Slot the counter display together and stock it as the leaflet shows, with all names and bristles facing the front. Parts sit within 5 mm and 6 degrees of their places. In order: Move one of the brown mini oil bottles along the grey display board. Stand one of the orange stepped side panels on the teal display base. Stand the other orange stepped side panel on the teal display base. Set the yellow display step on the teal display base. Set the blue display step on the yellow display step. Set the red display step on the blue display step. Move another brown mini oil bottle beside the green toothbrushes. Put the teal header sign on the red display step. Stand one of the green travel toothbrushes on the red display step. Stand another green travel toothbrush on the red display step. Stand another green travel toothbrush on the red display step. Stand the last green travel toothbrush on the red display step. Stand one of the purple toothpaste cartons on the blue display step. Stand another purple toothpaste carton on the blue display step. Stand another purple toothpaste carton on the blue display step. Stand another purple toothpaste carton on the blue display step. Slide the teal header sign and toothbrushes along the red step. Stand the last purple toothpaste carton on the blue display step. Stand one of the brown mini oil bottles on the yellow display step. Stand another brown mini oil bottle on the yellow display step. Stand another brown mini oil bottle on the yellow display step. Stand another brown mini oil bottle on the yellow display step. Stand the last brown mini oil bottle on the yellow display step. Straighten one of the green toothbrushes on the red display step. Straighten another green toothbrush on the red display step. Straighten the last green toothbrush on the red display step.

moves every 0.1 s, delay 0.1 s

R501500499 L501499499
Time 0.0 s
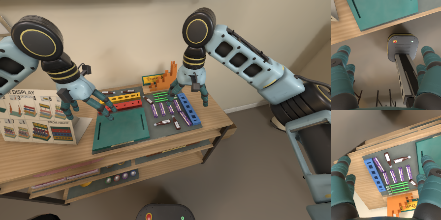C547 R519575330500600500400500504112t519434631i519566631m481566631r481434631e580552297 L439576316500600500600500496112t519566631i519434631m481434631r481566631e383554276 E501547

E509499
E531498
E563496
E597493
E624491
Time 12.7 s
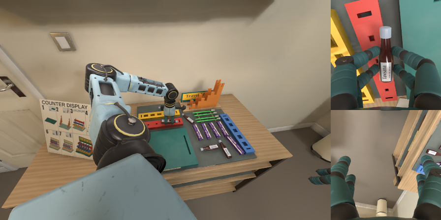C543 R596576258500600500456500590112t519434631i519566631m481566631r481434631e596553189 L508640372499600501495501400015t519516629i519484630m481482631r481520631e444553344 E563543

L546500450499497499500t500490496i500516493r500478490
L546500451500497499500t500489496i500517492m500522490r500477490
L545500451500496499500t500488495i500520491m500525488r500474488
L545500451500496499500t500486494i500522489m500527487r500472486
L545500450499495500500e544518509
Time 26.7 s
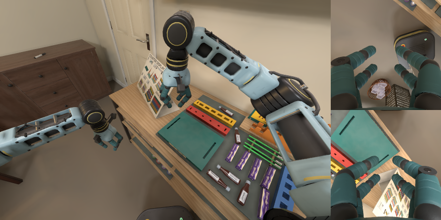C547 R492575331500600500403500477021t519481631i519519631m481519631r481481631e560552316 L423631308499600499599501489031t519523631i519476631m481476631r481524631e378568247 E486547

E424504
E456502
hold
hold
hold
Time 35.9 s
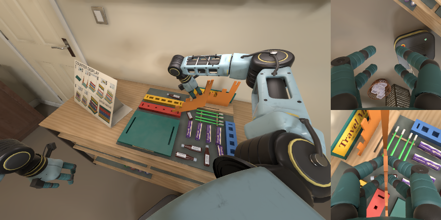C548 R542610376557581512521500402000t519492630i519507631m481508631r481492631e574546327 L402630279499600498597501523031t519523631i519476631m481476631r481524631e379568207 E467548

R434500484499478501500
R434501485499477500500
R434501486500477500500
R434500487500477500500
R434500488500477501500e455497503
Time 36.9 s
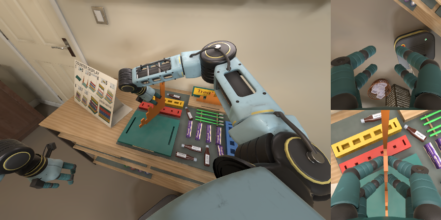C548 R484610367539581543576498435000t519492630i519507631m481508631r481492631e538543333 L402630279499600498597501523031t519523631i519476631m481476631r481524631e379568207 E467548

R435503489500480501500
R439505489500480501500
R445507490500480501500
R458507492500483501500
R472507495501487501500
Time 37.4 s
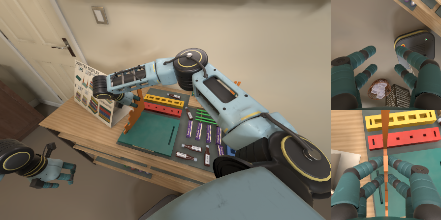C548 R456612363524582552592497462000t519492630i519507631m481508631r481492631e517547327 L402630279499600498597501523031t519523631i519476631m481476631r481524631e380568207 E467548

R485504497501492501500
hold
hold
hold
hold
hold
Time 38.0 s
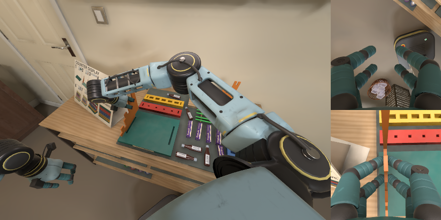C548 R452613363520581555595498468000t519492630i519507631m481508631r481492631e515548326 L402630279499600498597501523031t519523631i519476631m481476631r481524631e380568207 E467548

hold
R503499500
Rt500521488i500466474m500465474
hold
R502500500
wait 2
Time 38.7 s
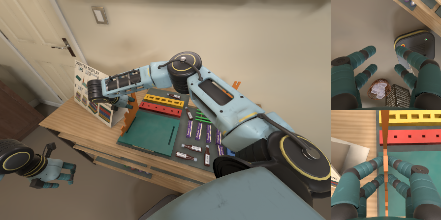C548 R452613363520582555595498468000t519492630i519507631m481508631r481492631e515548327 L402630279499600498597501523031t519523631i519476631m481476631r481524631e380568207 E467548

R502502499499500500500
R502505499
R502507499e499502499
R502507499e498502499
R501507499e497501498
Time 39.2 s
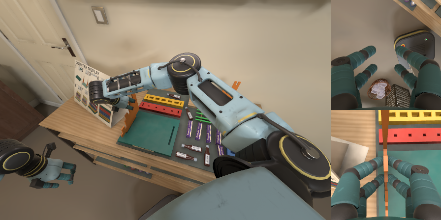C548 R452616363520582554595498468000t519492630i519507631m481508631r481492631e515549327 L402630279499600498597501523031t519523631i519476631m481476631r481524631e380568207 E467548

R501508499e497503498
R501509499e498507499
R501509500e497507499
R502507500
hold
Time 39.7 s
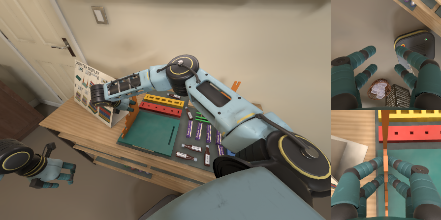C548 R452620363520582554595498468000t519492630i519507631m481508631r481492631e514551326 L402630279499600498597501523031t519523631i519476631m481476631r481524631e380568207 E467548

hold
R501500499
hold
Rt500516492i500472482m500472482r500527482
Rt500506497i500490495m500490495r500510495
Rt500499500i500501500m500501500r500499500
Rt500497500i500503500m500503500r500497500
Rt500495500i500505500m500505500r500495500
Rt500490501i500510500m500510500r500490500
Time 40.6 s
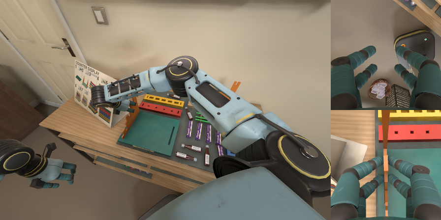C548 R452620363520582554595498468004t519490630i519510631m481510631r481490631e514551326 L402631279499600498597501523031t519523631i519476631m481476631r481524631e379568207 E467548

hold
Rt500495501m500506500r500494500
hold
Ri500501500
hold
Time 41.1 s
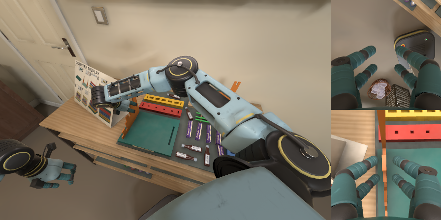C548 R452620363520582554595498468022t519481631i519519631m481519631r481481631e514551326 L402631279499600498597501523031t519523631i519476631m481476631r481524631e380568207 E467548

hold
R501498499
R499488493
R497477485
R495468479
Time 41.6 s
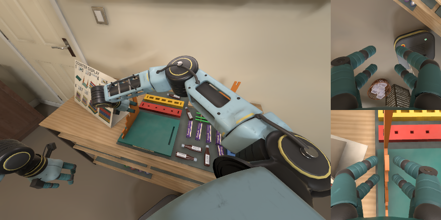C548 R452619362520582554595498468022t519481631i519519631m481519631r481481631e514550326 L402631279499600498597501523031t519523631i519476631m481476631r481524631e380568207 E467548

R494464476
R499464478499503500500
R506466482498507501500
R523475493497514501500
R540485504497519501500e523490509
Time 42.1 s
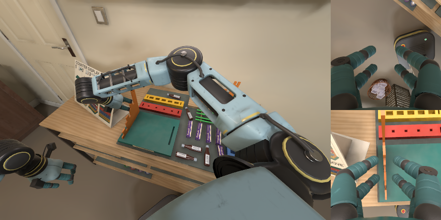C548 R450605354520582553594499466022t519481631i519519631m481519631r481481631e514543326 L402631279499600498597501523031t519523631i519476631m481476631r481524631e380568207 E467548

R555495514497523501500
R563500519496523502500
R566503521496523502500
R567504523497521502500
R567504523497521501500e549501508
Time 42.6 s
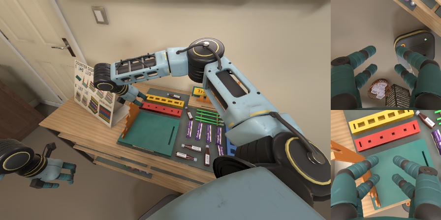C548 R472602358532586541580500440022t519481631i519519631m481519631r481481631e530541331 L402630279499600498597501523031t519523631i519476631m481476631r481524631e380568207 E467548

R567505524498520501500
R567505524498519502500
R567505524498518502500
R568505524498518502500
R567504523498518502500
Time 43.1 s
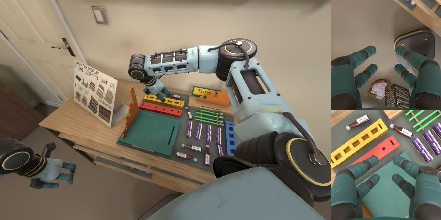C548 R500604368538588528559500419022t519481631i519519631m481519631r481481631e552542333 L402630279499600498597501523031t519523631i519476631m481476631r481524631e379568207 E467548

R566504523499518502500e540505492
R566503523499518502500e538505490
R566503523499518502500e533505490
R566503523499518502500e530505489
R566503523499519502500
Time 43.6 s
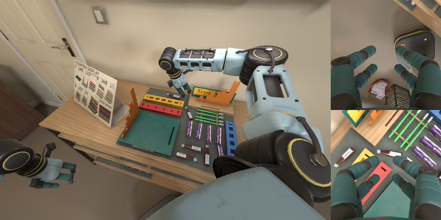C548 R529606378540590515536499407022t519481631i519519631m481519631r481481631e571545329 L402630279499600498597501523031t519523631i519476631m481476631r481524631e379568207 E467548

R566502523500519502500
R566502523500519502500
R566502522501519502500
R566503521501520503500
R565505521501521503500
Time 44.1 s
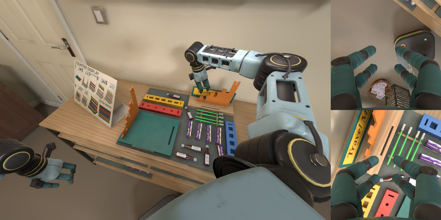C548 R557607387539592502508499400022t519481631i519519631m481519631r481481631e581548324 L402630279499600498597501523031t519523631i519476631m481476631r481524631e379568207 E467548

R561507519501522503500
R554508517501521502500
R541508512502517502500
R529506508502513501500
R515504503
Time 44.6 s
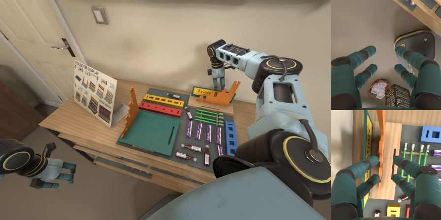C548 R583611395533594490476498403022t519481631i519519631m481519631r481481631e579551325 L402630279499600498597501523031t519523631i519476631m481476631r481524631e379568207 E467548

hold
hold
hold
hold
hold
R499498499
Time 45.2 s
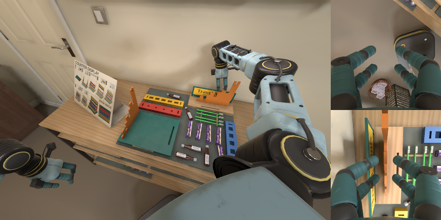C548 R587612396532594490471500404022t519481631i519519631m481519631r481481631e578552325 L402630279499600498597501523031t519523631i519476631m481476631r481524631e379568207 E467548

R498498498500501500500
hold
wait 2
R504509498
R507519497500499499500
R510525497
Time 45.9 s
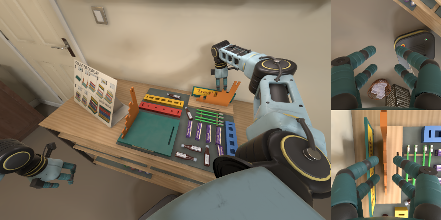C548 R586613396532594489470500405022t519481631i519519631m481519631r481481631e578552326 L402630279499600498597501523031t519523631i519476631m481476631r481524631e379568207 E467548

R509524497e499506501
R508520497e498504501
R506516497
R503509497
hold
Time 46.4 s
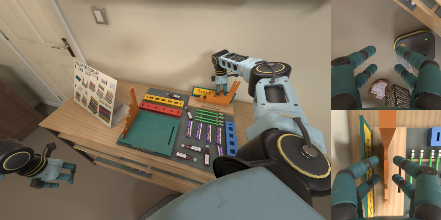C548 R590623395533594489471500404022t519481631i519519631m481519631r481481631e578554326 L402630279499600498597501523031t519523631i519476631m481476631r481524631e379568207 E467548

R500500498
hold
hold
Rt500505500i500495500m500495500r500505500
hold
Rt500505500i500495500m500495500
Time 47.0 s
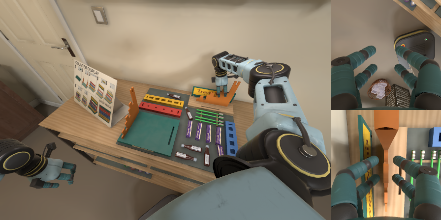C548 R591624395533594490471500404021t519482631i519519631m481519631r481481631e578555326 L402630279499600498597501523031t519523631i519476631m481476631r481524631e379568207 E467548

Rt500505500i500495500m500495500r500505500
Rt500505500i500495500m500495500r500505500
Rt500505500i500495500m500495500
Rt500505500i500495500m500495500r500505500
Rt500505500i500495500m500495500r500505500
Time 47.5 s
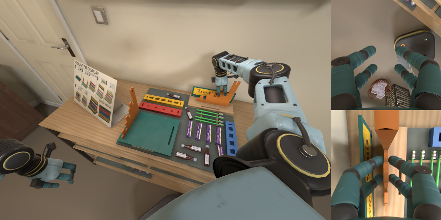C548 R591624395533594490471500404005t519490631i519511631m481511631r481489631e578555326 L402630279499600498597501523031t519523631i519476631m481476631r481524631e379568207 E467548

Rt500500499i500499500m500500499r500505500
Rt500506497i500491496m500491496r500508497
Rt500516492i500476487m500477487r500521488
Rt500524486i500465476m500465477r500532477
R500493498t500524485i500464473m500464474r500534474
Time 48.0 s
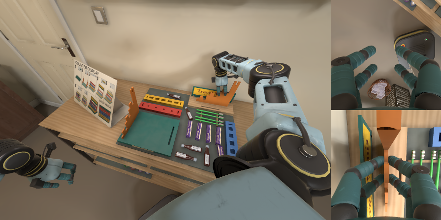C548 R591624395533594490471500404000t519493631i519509631m481509631r481492631e578555326 L402630279499600498597501523031t519523631i519476631m481476631r481524631e379568207 E467548

R499484498i500464473r500533475
R495477495500497500500
R487476489500491500500
R477479482500485500500
R466484475500480500500
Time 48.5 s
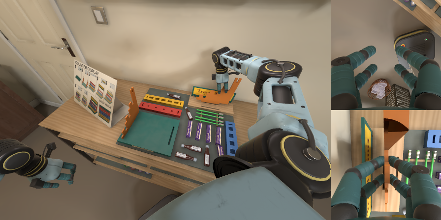C548 R587617392534594493479500402000t519493630i519509631m481508631r481493630e584552322 L402630279499600498597501523031t519523631i519476631m481476631r481524631e379568206 E467548

R457489469500478500500
R451493466499477500500
R448495464499477500500
R447497464499477500500
R448499465499477500500
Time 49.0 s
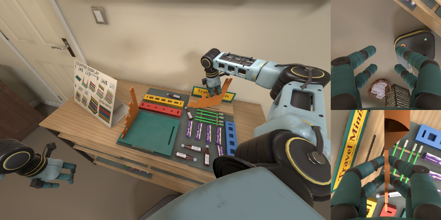C548 R569614381535593504510500400000t519493630i519509631m481508631r481493630e592552316 L402630279499600498597501523031t519523631i519476631m481476631r481524631e379568207 E467548

R451500467498476501500
R453501468498476501500
R456501470498477500500e494496504
R458501472499477500500e492495506
R460501474499477500500e491494507
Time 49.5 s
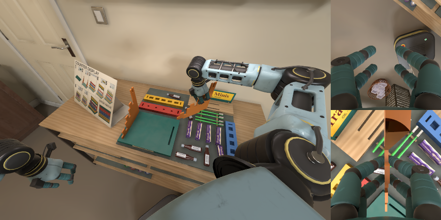C548 R546614367532593516546499411000t519493630i519509631m481508631r481493630e592552316 L402630279499600498597501523031t519523631i519476631m481476631r481524631e379568207 E467548

R462501475499476500500
R463500475499476500500
R464500475499477500500
R464500474499477500500
R463501474499477500500
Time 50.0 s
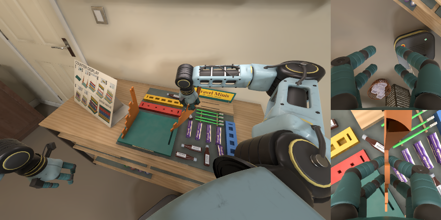C548 R531614359526593525572498430000t519493630i519509631m481508631r481493630e589550319 L402630279499600498597501523031t519523631i519476631m481476631r481524631e379568207 E467548

R463501473499476500500
R464503474499477500500
R468505476499478500500t500522487
R473507480499481501500
R480508485499485501500
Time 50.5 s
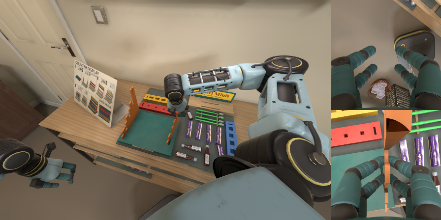C548 R516615349517593531591497459000t519493630i519509631m481508631r481493630e582549324 L402630279499600498597501523031t519523631i519476631m481476631r481524631e379568207 E467548

R488506490499490501500
R495503494
R499501497500498500500
hold
R500499499500500500500
